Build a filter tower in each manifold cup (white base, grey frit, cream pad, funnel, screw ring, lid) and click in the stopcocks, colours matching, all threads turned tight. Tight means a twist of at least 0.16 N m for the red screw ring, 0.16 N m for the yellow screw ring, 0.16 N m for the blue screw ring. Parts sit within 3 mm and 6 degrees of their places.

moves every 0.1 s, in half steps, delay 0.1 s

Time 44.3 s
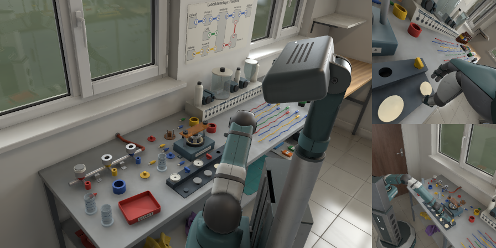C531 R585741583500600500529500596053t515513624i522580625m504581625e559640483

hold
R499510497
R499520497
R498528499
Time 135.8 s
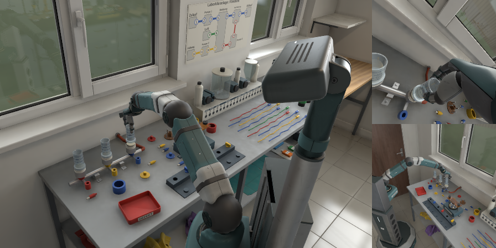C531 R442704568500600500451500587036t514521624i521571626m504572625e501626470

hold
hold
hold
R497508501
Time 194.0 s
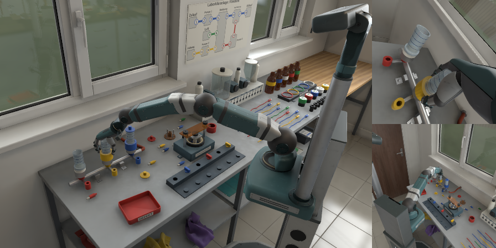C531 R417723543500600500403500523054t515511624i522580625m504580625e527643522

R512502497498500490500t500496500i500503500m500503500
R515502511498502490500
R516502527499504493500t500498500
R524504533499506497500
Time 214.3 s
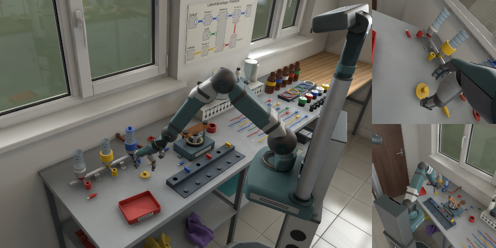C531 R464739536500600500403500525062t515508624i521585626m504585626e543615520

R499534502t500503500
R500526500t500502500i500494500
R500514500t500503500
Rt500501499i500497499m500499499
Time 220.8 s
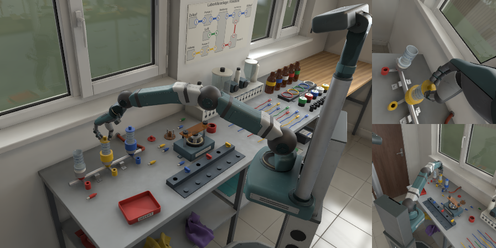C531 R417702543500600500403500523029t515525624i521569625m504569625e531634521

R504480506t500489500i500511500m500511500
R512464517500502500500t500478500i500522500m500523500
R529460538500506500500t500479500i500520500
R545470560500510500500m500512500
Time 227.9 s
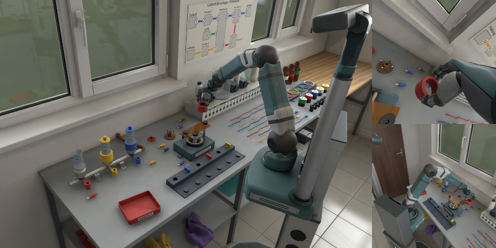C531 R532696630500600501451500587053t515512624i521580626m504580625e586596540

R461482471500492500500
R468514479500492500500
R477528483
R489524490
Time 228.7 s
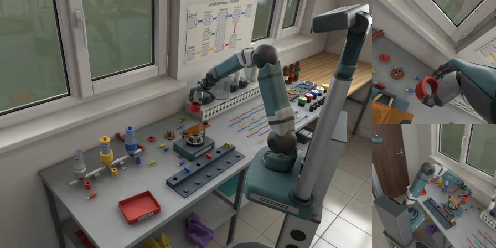C531 R524696624500600500446500584053t515512624i521580626m504580625e583596539

R500500500
B497500503
B489500514
B478499530
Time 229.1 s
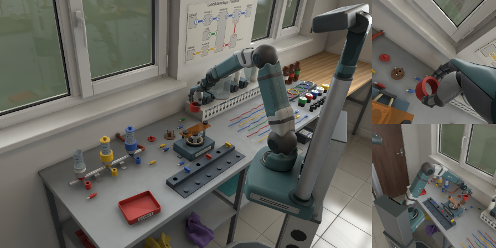C531 R523696623500600500445500584053t514512624i521580626m504580626e583596539

R502496496 B467499547
B458498558
R501498498t502511499i500493499 B450497567
R501500498 B446496573
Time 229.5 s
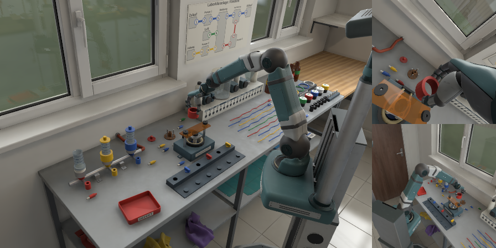C531 R520696603500600499434501575053t514512624i521580626m504580626e590596530

B445496574
B447496571
B451497565
B458498555
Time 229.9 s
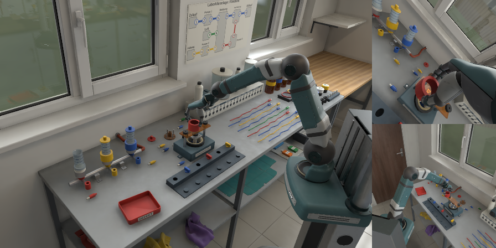C531 R522696569500600500418500557053t515512624i521580626m504580626e609596513

B468498543
R497502501 B479499529
R497502501 B491499513
R498502504 B501500508
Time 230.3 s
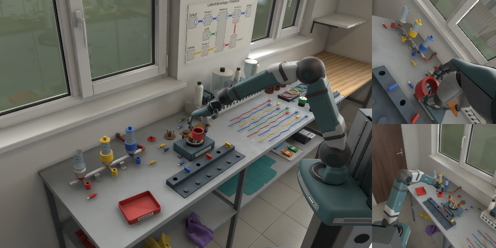C531 R525696556500600500413500550053t515512624i521580626m504580626e616596508

B509500517
R496500498 B515500533
B521500548
R499500497 B527501560
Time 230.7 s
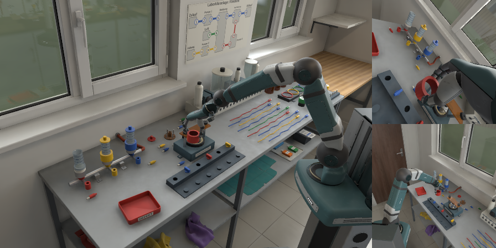C531 R518696548500600500411500545053t515512624i521580626m504580626e613596506

B531502569
B534502575
R499500497 B536502578
B537503580
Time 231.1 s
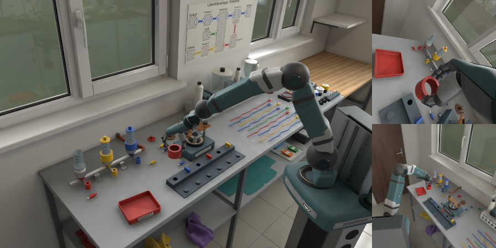C531 R496696515500600500404500527053t515512624i521580626m504580626e598596494

B536503580
B534503575
R502498501t499511499 B531502567
B528502558
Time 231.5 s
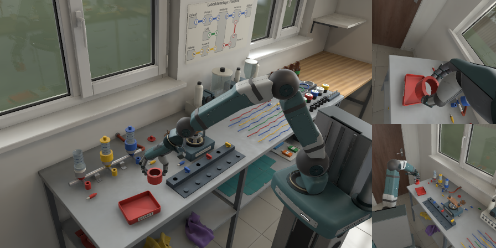C531 R479696474500600500400500505053t515512624i521580626m504580626e584596476

B522501547
R502498501 B516501534
R503498503 B509501519
B505501505
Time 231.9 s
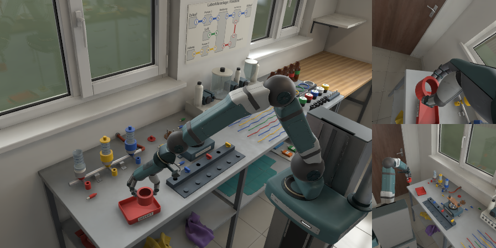C531 R474696449500600500400500492053t514512624i521580626m504580626e577596463

R499500502 B505500489
B511500475
R497500501 B519500460
R497502501t502511499 B526499448
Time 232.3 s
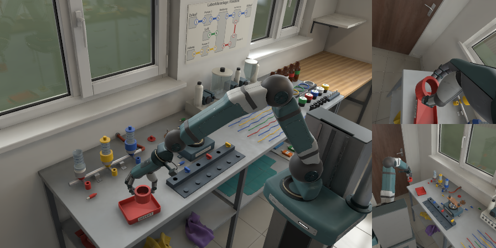C531 R471696454500600500400500496053t514512624i521580626m504580626e574596462

B531499436
R499500502 B535498429
B538498425
B539498421
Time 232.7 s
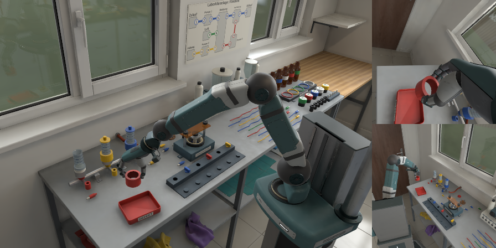C531 R458696477500600500401500515053t515512624i521580626m504580626e563596465

R499500502 B539497422
R501500503 B537497424
B534498431
B530498441
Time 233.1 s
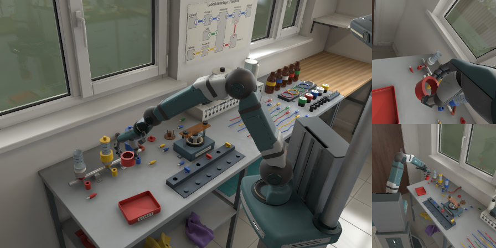C531 R449696507500600500407500536053t515512624i521580625m504580626e549596472

B525499451
B518499463
R501498498 B511499478
hold
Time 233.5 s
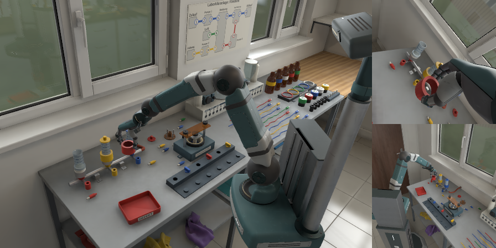C531 R447696525501600500412501548053t515512624i521580625m504580626e540596478

R502498496
R501500498
hold
hold
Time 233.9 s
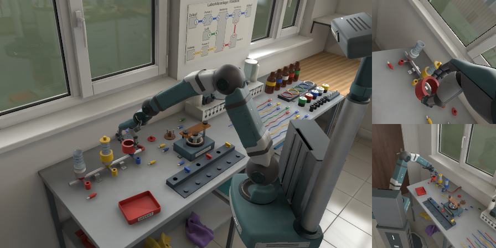C531 R447696525500600500412500548053t515512624i521580625m504580626e540596479

hold
Rt499511499
hold
hold
R479496497500498500500
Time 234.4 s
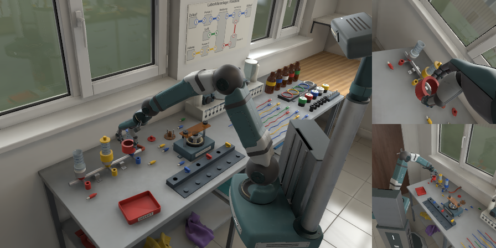C531 R447696525500600500412500548053t515512624i521580625m504580626e540596479

R453492496500494500500
R422490493500492500500
R400486491500490500500
R389484488500490500500
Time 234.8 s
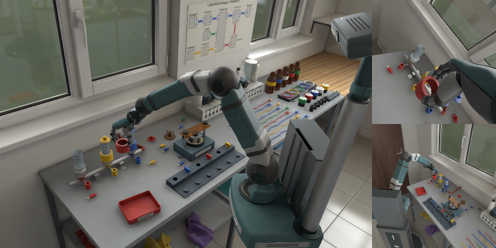C531 R438694524500600500411501545053t514512624i521580625m504580626e535599480

R387482487501490503500
R385482487501490503500t502511499
R387482487501492503500
R391486487499492502500
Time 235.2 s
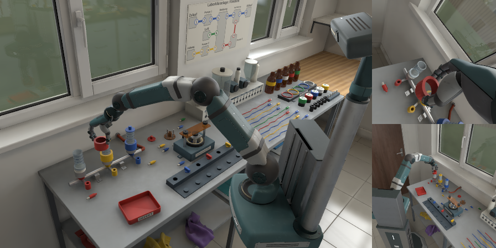C531 R415691522501600500408501538053t514512624i521580625m504580626e520610482

R399492489501492503500
R425508492
R450524494501498503500
R476524495
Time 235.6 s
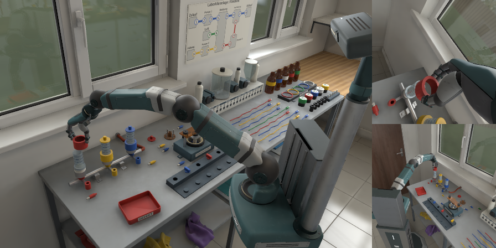C531 R395690520501600500406501534053t515512624i521580625m504580626e507629484

R490516498
hold
hold
R500498500500500500500
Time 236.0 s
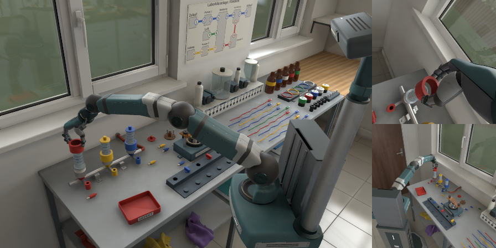C531 R392694519500600500406500533053t515512624i521580625m504580626e504634484

hold
hold
R502518501
R501536503
R501550503
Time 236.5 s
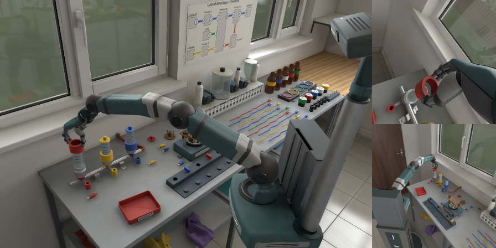C531 R392695519500600500406500533053t515512624i521580625m504580626e504634484

R500556500
R501558498
R501560498t499511499m501496499
R500558500
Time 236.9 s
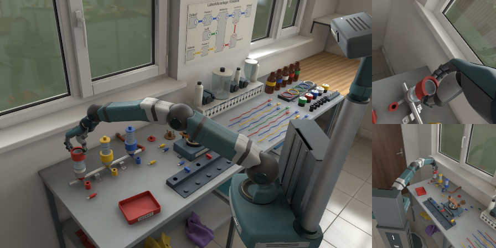C531 R392706519500600500406500533053t515512624i521580625m504580626e503637485

R500558500
R500554500
R500548500
R500534500
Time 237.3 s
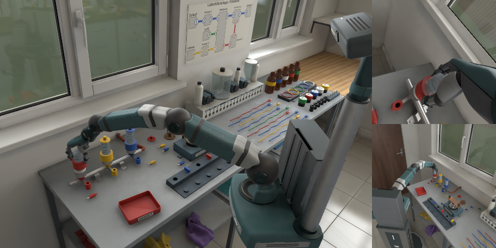C531 R392718519500600500406500533053t514512624i521580625m505580625e501642485

R500518500t502511499
R502506501
hold
hold
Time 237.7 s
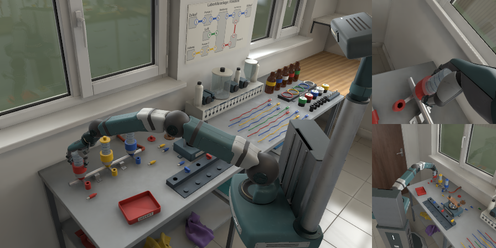C531 R392723519500600500406500533053t516513624i522581625m505581625e500644485

hold
R500506500t500505500i499495500m500497500
R501506498t500499500i500499500m500499500
R507504494498500495500t500498500i500502500m500502500
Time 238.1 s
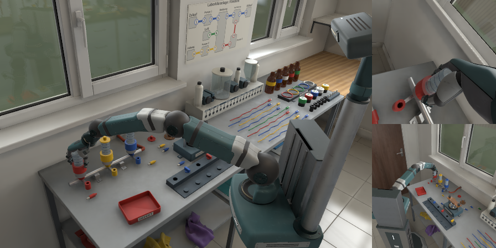C531 R392723519500600500406500533054t516512624i521581626m505581625e500644485

R512502497496500489500t500497500i500504500m500504500
R515500509496502489500
R517500525497504492500
R525502531499504497500i500497500
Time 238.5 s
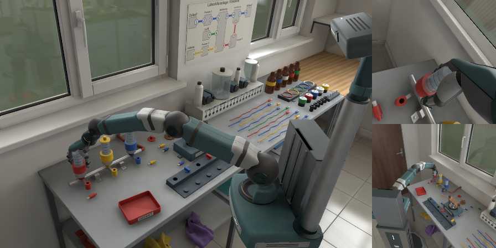C531 R394723520505600498406505534063t516510624i522589625m505587626e500645486

R529502529501504503500i500495500m500499500
R498500519506502516500i500494500
R462500511510500527500i500493500
R464498492509496524500t500499500
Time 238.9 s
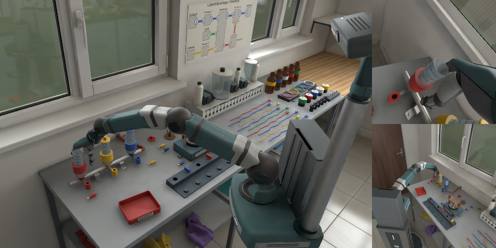C531 R395723525498600501407498536061t516509624i522585625m505585626e502642488

R488498474505496513500i499500500
R497496463501496503500t501501500i499502500
R490500465499494497500t503502500
R483504470498494495500t503503500i500501500
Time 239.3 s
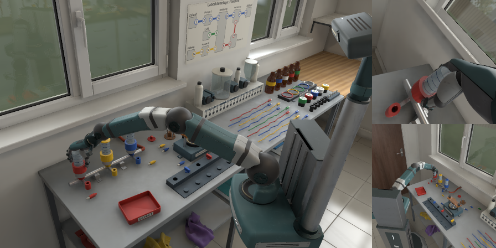C531 R391723520490599503406490533064t514506624i521584625m505585626e502640485

R480504476498496495500
R473502481497496492500t502505500
R475502482497496492500t502506501
R511502476495498487500
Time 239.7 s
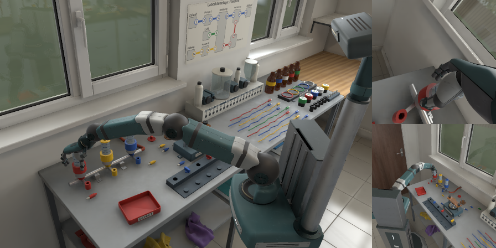C531 R387723515495600502405495530065t517506624i521585625m505585626e499646484

R548498473494500484500t500506500
R542494495497502488500t499501500
R515496520499504493500t498498500
R503502537m499496499
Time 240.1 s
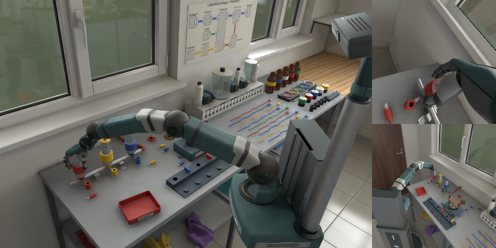C531 R393723512504600499405504530061t517511625i521585625m506590626e500642482

R509502542499506497500m498494499
R515500540499508497500m498493499
R516500541497508497500m499492499
R527500537500506500500i500496500m499493499
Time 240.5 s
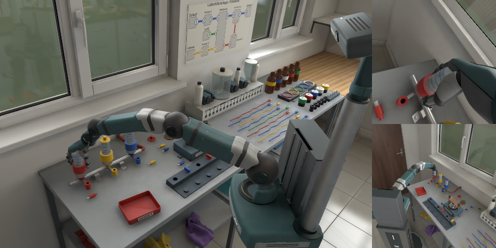C531 R394723519505600498406506534064t516509625i522589625m504587625e500645485

R530500529503504503500i499494501
R497500521506502516500i499492501m501501501
R459500512510500527500i500491501m501503501
R462500491509498524500i500496500
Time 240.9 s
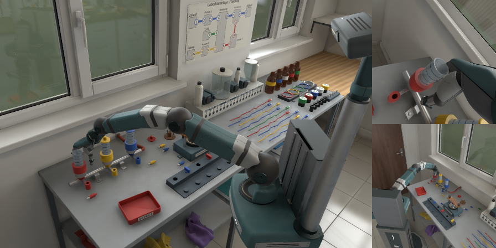C531 R395723525498600501407498536059t515509625i521584626m504583625e502642488

R488498474507496514500i500501500
R498498466503494503500
R492502465499494497500t503502500i500502500
R483504470496496494500
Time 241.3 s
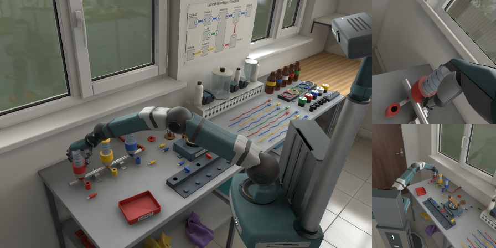C531 R391723520490599504406490533062t513507625i521584626m504584625e502640485

R479502475496496494500t503504500
R472502480497496492500t503505500
R475504482497496492500
R511502476496498489500t501506500
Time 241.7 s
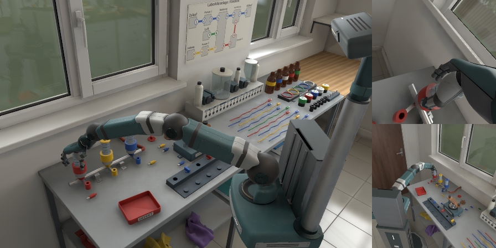C531 R387723515496600501405495530064t517506624i521584626m504584625e499646484

R547500475496498485500
R542494495497500488500t499501500
R515496520497504492500t498498500
R503502537498506495500
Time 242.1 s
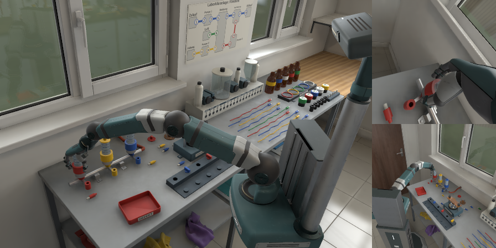C531 R393723512504600499405504529061t517511624i521584626m505589626e500642482

R509500542499506497500m499494499
R515500540499506497500
R519500540499508497500i500499499m499493499
R527500537498508499500i500496499m499493499
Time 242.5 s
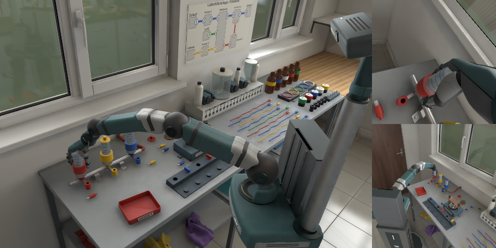C531 R394723519506600498406506533064t515509624i521589626m504587625e500646485

R529500529502506505500i500494500
R496500522508502517500i499491500m500501500
R461498513510498527500i499491500
R464498492509496524500i500496500m501503501
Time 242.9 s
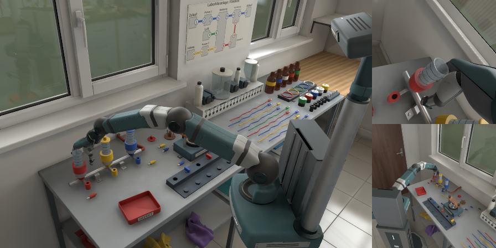C531 R395723525498600501407498536060t515509624i521584625m504583625e502642488

R488498473505496513500i500501501
R499498464501496503500i500502500
R489502466499496497500t503502500i500502500
R480504471498496495500
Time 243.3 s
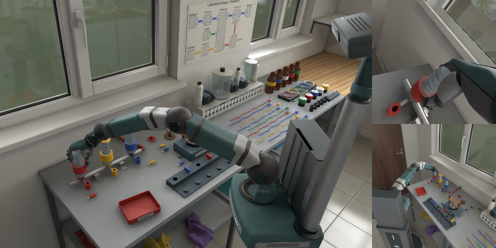C531 R391723520490599503406490533062t514507624i521584625m504585625e502640485

R479504475498496495500t503503500
R472502480499496493500t503505500
R475504482498496490500
R511502476495498487500t501506500
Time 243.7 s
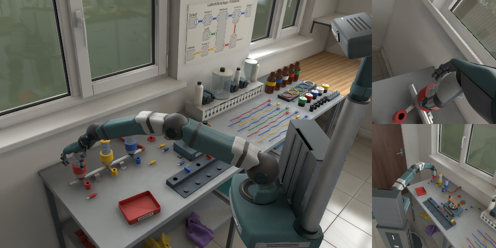C531 R387723515495600502405495530064t517506624i521585625m505585625e499646484

R549500474496500485500t499506501
R543494493496502489500t498501500
R515496520497504492500t498498500
R502502538498504495500m499495499
